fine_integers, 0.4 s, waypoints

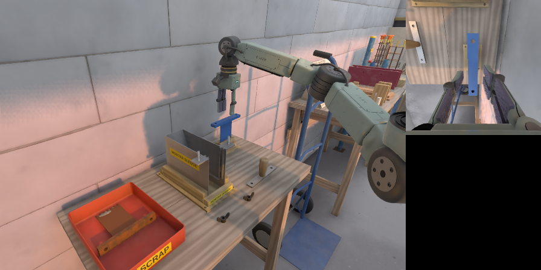R 827 -164 192, 0 0 -100, 100 0 0, 42. Base. Camera 252 545 527, 64 -63 -45, -70 -71 0
82692,-16436,19206,22258,22165,30,4183,0,0,0

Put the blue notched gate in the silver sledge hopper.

82721,-16328,15036,22257,22168,23,4184,1,-20,0
